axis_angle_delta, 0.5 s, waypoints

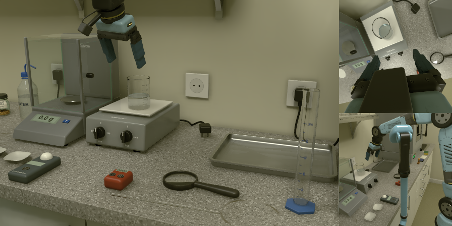R 285 639 265, 2 41 -91, 98 -19 -6, 94. Camera 805 -259 408, -38 88 -27, 92 40 -1

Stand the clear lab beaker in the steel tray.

position: -2.4 8.9 -4.2; rotation: 0.32 -0.34 0.88 11.9
